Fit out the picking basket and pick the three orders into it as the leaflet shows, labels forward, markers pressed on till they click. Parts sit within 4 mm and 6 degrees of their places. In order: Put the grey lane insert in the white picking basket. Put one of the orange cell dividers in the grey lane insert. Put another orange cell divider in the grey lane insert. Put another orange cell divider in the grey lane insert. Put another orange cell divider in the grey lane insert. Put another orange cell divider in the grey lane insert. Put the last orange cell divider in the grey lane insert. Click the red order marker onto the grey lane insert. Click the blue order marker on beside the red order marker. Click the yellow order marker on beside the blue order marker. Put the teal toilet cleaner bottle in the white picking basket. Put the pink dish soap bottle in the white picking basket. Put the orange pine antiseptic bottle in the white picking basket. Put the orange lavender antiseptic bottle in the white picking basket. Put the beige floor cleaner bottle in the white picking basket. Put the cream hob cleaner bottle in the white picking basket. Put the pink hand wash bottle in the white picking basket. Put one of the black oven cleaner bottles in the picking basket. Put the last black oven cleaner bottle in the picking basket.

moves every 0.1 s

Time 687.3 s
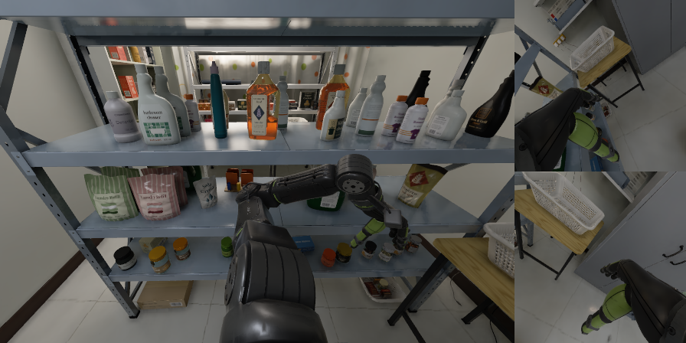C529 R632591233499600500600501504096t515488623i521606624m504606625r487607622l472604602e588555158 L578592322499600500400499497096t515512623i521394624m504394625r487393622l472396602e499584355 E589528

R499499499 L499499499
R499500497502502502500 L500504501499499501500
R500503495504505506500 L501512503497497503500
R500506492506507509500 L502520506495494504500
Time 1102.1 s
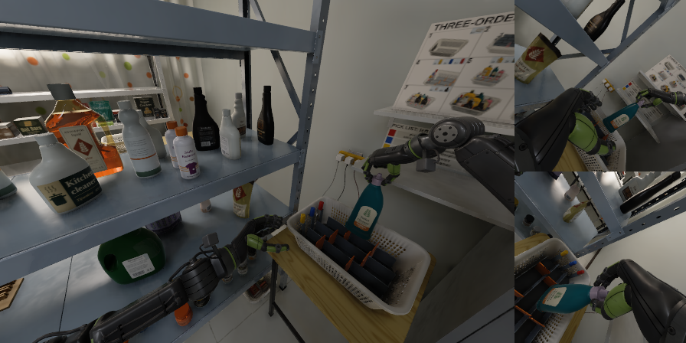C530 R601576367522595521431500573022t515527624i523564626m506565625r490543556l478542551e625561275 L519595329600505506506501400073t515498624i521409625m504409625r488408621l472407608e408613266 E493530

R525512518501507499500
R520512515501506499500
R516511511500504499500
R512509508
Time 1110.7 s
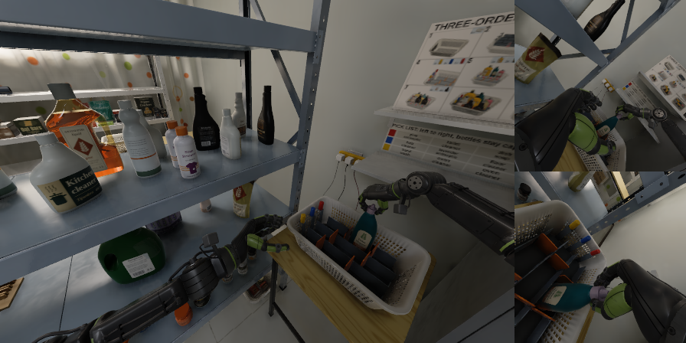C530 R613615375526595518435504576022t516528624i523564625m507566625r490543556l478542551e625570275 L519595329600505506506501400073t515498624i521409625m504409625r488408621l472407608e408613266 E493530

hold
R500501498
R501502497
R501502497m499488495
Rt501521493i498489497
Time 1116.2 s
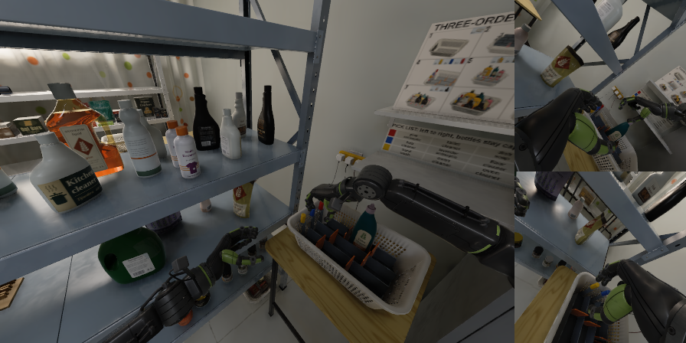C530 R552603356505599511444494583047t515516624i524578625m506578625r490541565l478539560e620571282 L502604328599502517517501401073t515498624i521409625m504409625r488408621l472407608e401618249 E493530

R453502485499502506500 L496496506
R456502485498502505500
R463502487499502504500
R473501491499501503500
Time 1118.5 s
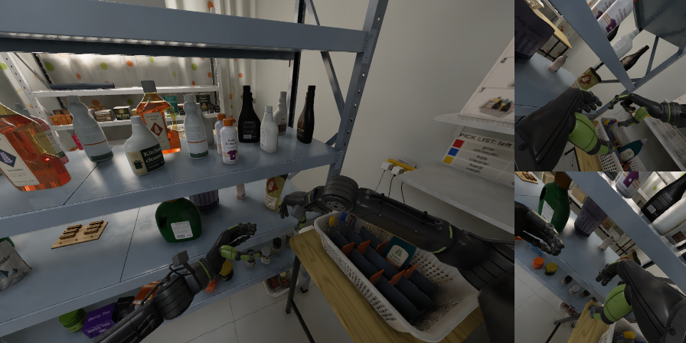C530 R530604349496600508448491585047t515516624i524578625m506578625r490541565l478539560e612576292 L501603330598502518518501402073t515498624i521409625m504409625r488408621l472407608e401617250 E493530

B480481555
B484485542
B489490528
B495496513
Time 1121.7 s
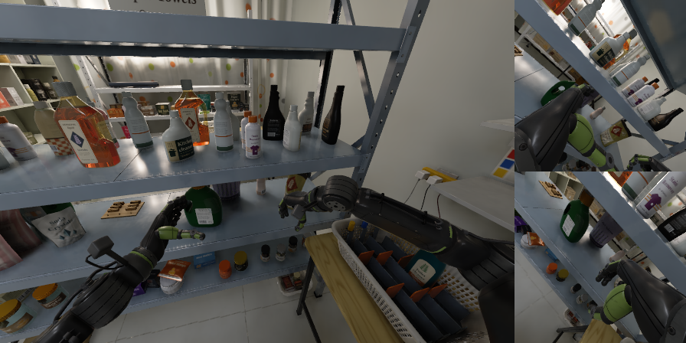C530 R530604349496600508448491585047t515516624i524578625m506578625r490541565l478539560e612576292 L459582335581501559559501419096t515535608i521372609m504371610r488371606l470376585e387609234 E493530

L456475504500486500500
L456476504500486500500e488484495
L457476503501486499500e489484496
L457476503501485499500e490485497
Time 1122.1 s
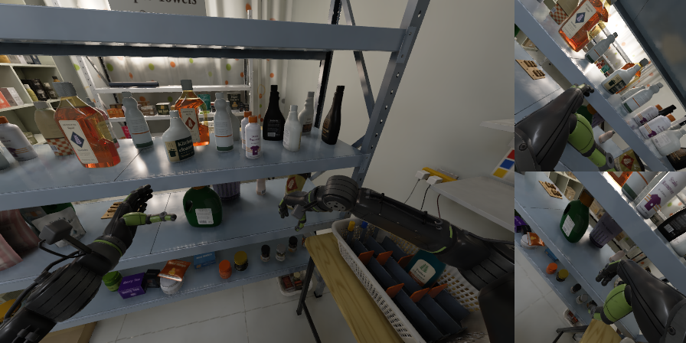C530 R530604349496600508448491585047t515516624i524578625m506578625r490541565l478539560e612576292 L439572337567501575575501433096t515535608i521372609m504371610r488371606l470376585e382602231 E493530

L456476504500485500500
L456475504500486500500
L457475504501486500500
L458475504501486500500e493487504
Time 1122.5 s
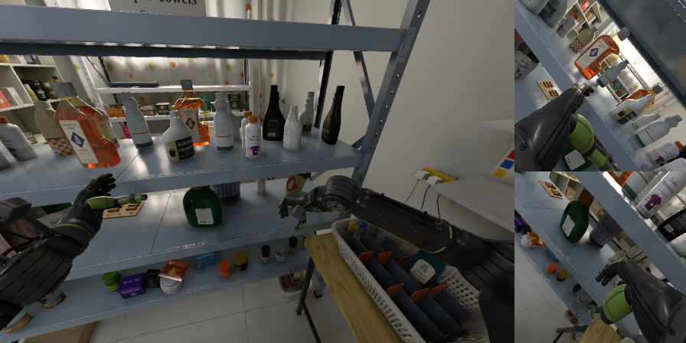C530 R530604349496600508448491585047t515516624i524578625m506578625r490541565l478539560e612576292 L418561340549501587587501451096t515535608i521372609m504371610r488371606l470376585e378596231 E493530

L457476504500485499500e493485505
L457476503500485499500e495487506
L457475504500486500500e496489508
L457476504500486500500e497490511
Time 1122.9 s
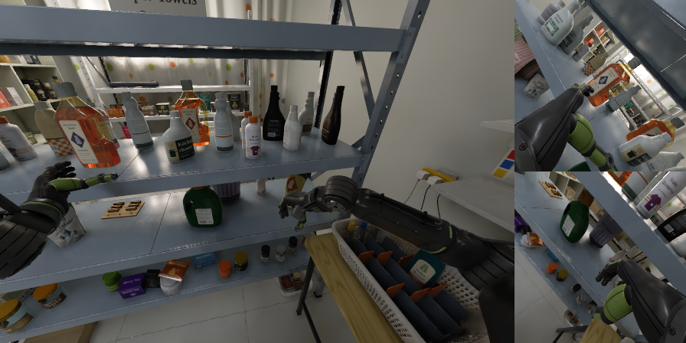C530 R530604349496600508448491585047t515516624i524578625m506578625r490541565l478539560e612576292 L398551343529500596596500471096t515535608i521372609m504371610r488371606l470376585e376589233 E493530

L458476504500486500500e498491513
L458475505501486500500e500491516
L458476509501486500500
L462478515500487500500
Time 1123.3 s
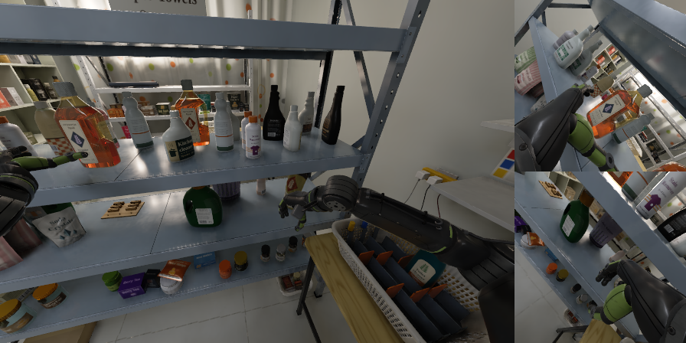C530 R530604349496600508448491585047t515516624i524578625m506578625r490541565l478539560e612576292 L378541346508500600600500492096t515535608i521372609m504371610r488371606l470376585e375586240 E493530

L469482523500489499500
L477487529500492500500
L486492534500495500500e515497537
L493495534501497500500e515496534
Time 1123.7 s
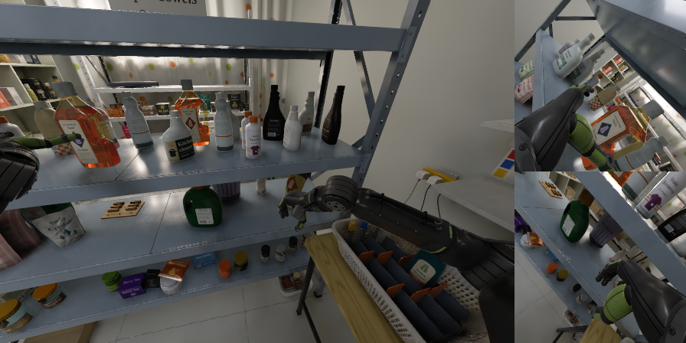C530 R530604349496600508448491585047t515516624i524578625m506578625r490541565l478539560e612576291 L366536359496501600600500504096t515535608i521372609m504371610r488371606l470376585e381585255 E493530

L498496530
L500498522
hold
L502499501
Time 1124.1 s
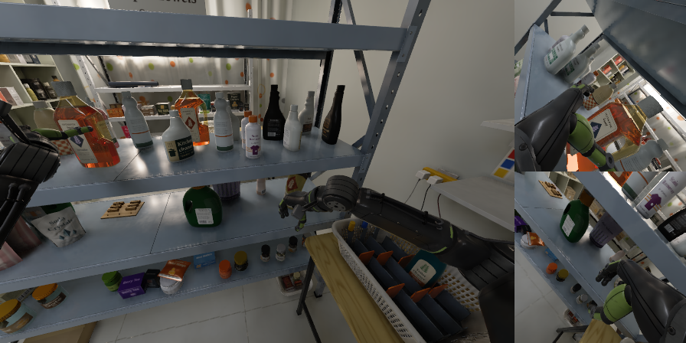C530 R530604348496600508448491585047t515516624i524578625m506578625r490541565l478539560e612576291 L365535368495500600600500505096t515535608i521372609m504371610r488371606l470376585e385583264 E493530

hold
hold
hold
hold
L502500499
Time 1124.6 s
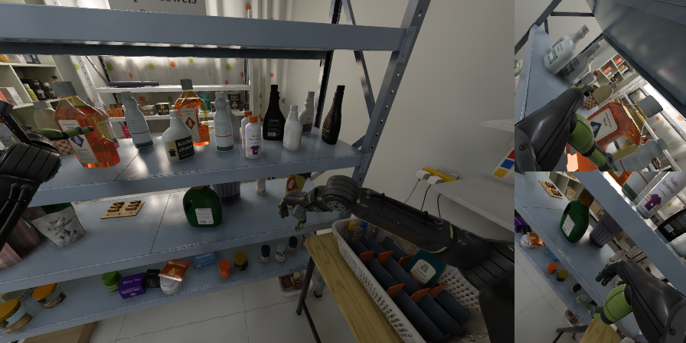C530 R530604349496600508448491585047t515516624i524578625m506578625r490541565l478539560e612576291 L365535369495500600600500505096t515535608i521372609m504371610r488371606l470376585e385583264 E493530

L503500499
L502499499
hold
hold
L500498508499501500500
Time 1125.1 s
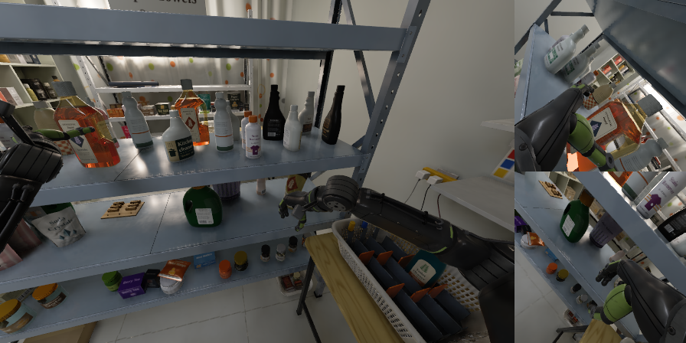C530 R530604349496600508448491585047t515516624i524578625m506578625r490541565l478539560e612576291 L366535369495500600600500505096t515535608i521372609m504371610r488371606l470376585e385584264 E493530

L500497518
L500498522
L500499522
L500498520e510492515
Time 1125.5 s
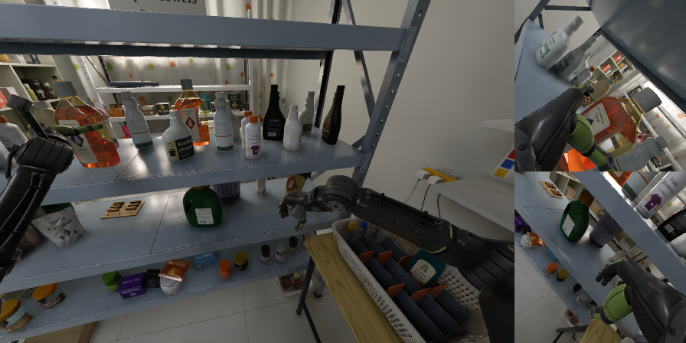C530 R530604349496600508448491585047t515516624i524578625m506578625r490541565l478539560e612576291 L365535378496501600600500504096t515535608i521372609m504371610r488371606l470376585e390582271 E493530

L500498515
L500498507
hold
hold
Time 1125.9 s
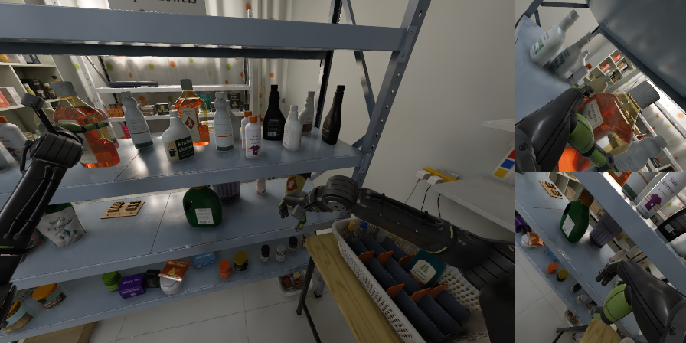C530 R530604348496600508448491585047t515516624i524578625m506578625r490541565l478539560e612576291 L365535383496501600600500504096t515535608i521372609m504371610r488371606l470376585e392580275 E493530

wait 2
L501499499
Lt500495505i500506505m500505505r500504504l502505505
hold
Li500506505m500506504r500504504l501504504
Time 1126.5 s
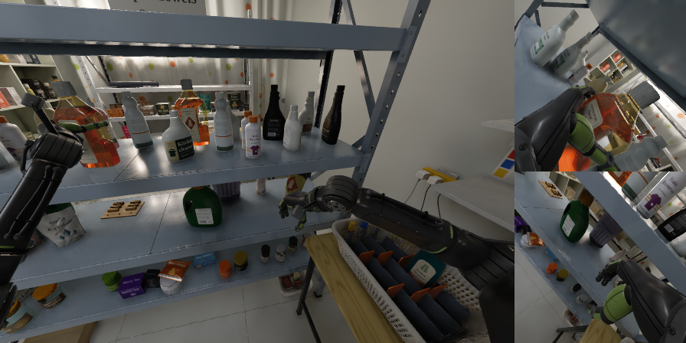C530 R530604349496600508448491585047t515516624i524578625m506578625r490541565l478539560e612576291 L365535383495501600600500505096t515531612i521377613m504376614r488375609l471381590e392580275 E493530

Lt500497502i500506504m500507504r500505504l501502502
Li500506504m500506504r500505504
Lt500498501i500506504m500505504r500505504l500502502
Lt500498501i500505503m500505503r500505504l500502503
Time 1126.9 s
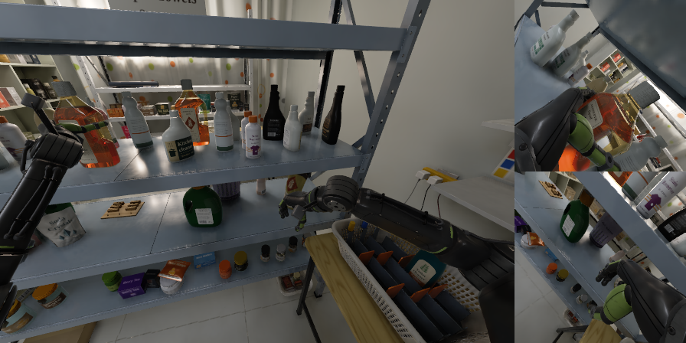C530 R530604349496600508448491585047t515516624i524578625m506578625r490541565l478539560e612576291 L365535383495501600600500505096t515528614i521384618m504383619r488381614l472383592e392580275 E493530

Lt500497502i500505503m500505503r500506504
Lt500496503i500499500m500505503r500506504l500503503
Lt500496503i500499499m500505503r500506503l500504504
Lt500495503m501500500r500506503l500504504
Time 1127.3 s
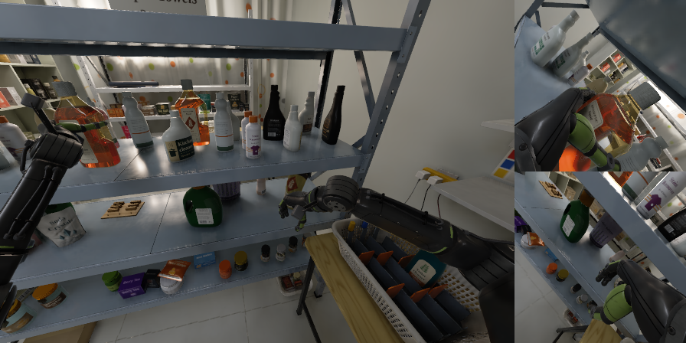C530 R530604349496600508448491585047t515516624i524578625m506578625r490541565l478539560e612576291 L365535383495500600600500505096t515523617i521384618m504387622r488387619l471387596e392580275 E493530

Lt500495502m500499499r500506503l500505504
Lr499500500l501504503
Lt500488504i500506503m500506502r500503501l500504503
Lt501474507i500513505m500511503r500506502
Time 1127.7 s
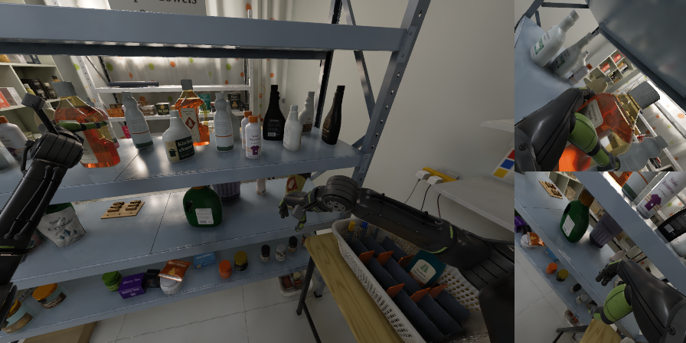C530 R530604349496600508448491585047t515516624i524578625m506578625r490541565l478539560e612576291 L365535383495501600600500505096t515519619i521385618m504386621r488387619l472392600e392580275 E493530

Lt501462506i500519506m500514503r500508502l500502501
Lr500508502
Lt501461505i499519505m500515503l500502501
L501496499t501462505l500501501
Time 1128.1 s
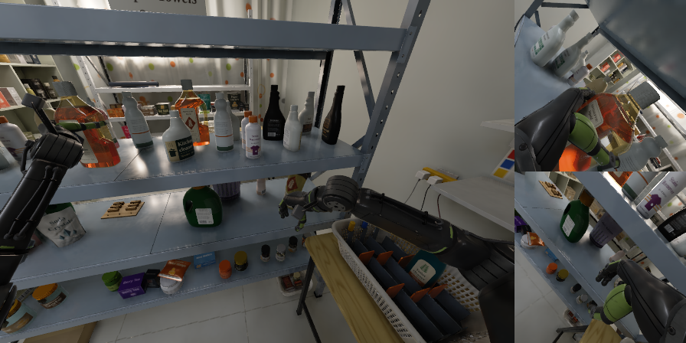C530 R530604349496600508448491585047t515516624i524578625m506578625r490541565l478539560e612576291 L365535383495501600600500505096t515518619i521387619m504387622r488388619l472394601e392580275 E493530

L501492499
L501488499
L501485498501501501500
L502484496t504462505l500502501
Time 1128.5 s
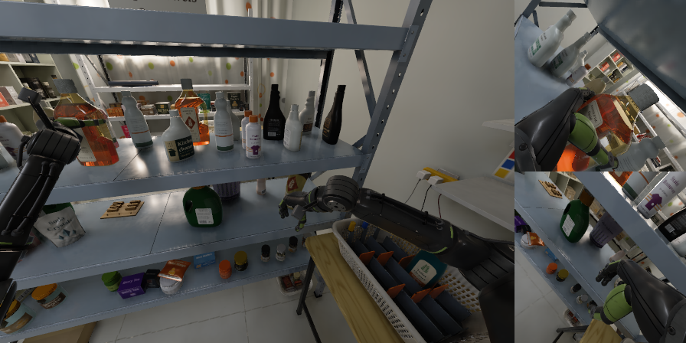C530 R530604348496600508448491585047t515516624i524578625m506578625r490541565l478539560e613576290 L365532383496501600600500504096t512518620i519387619m502387622r486387619l471394601e392578275 E493530

hold
L503491496501500500500
L502493498
hold
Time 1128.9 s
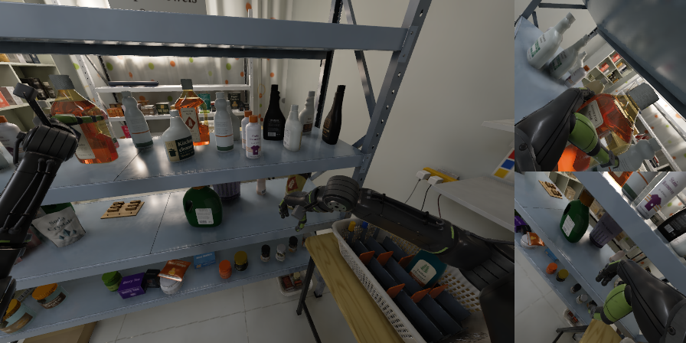C530 R530604348496600508448491585047t515516624i524578625m506578625r490541565l478539560e613576291 L365530383496500600600500504096t514517620i519386619m502386622r486387619l471394601e392577275 E493530

hold
hold
hold
L503495496
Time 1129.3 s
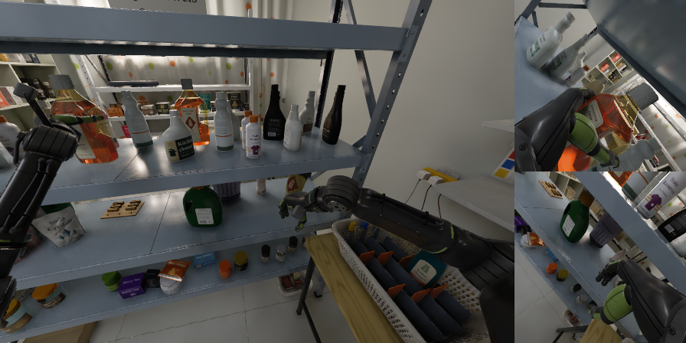C530 R530604348496600508448491585047t515516624i524578625m506578625r490541565l478539560e613576290 L365530383496500600600500504096t514517620i519386619m502386622r486387618l471394601e393577275 E493530

L503494496
Lt503464504i502519506m503516503r502509503l499501501
hold
hold
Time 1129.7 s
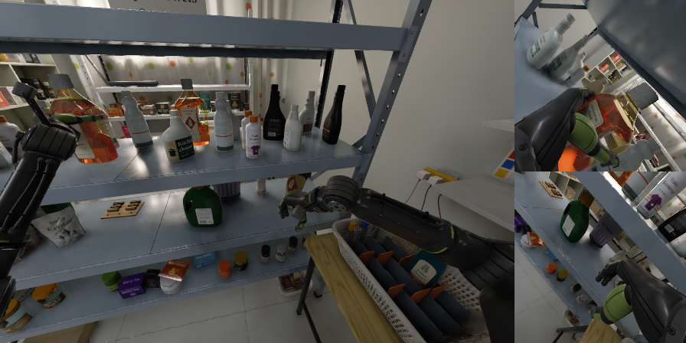C530 R530604348496600508448491585047t515516624i524578625m506578625r490541565l478539560e613576290 L365530382496500600600500504096t514517621i520386619m503386622r486387618l471394601e392577275 E493530

L489496491501500501500t503465504r502511503l500504502
L476496484
L466496479501499501500e484497481
L464496478502500501500t501465504l499501500
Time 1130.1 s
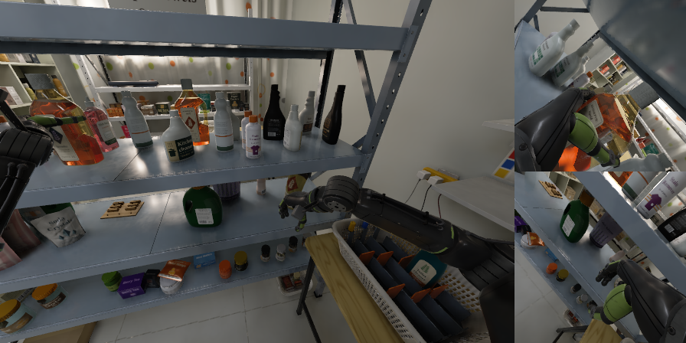C530 R530604348496600508448491585047t515516624i524578625m506578625r490541565l478539560e613576290 L354530376496499600600501504096t515517621i520386619m503386622r486387619l471395601e388577270 E493530

L463496478
L465496479501500501500
L466495480
L466496479501499501500
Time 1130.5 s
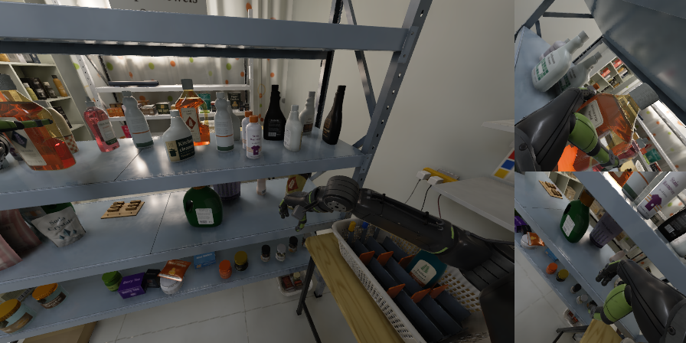C530 R530604348496600508448491585047t515516624i524578625m506578625r490541565l478539560e613576290 L337530368496498600600501504096t514517621i520386619m503386622r487387619l470394601e382576262 E493530

L466496479502500501500e490493484
L469496481502500501500e492493486
L479499486e496497491
L490504492t502466504r502511503l500502502e498500495
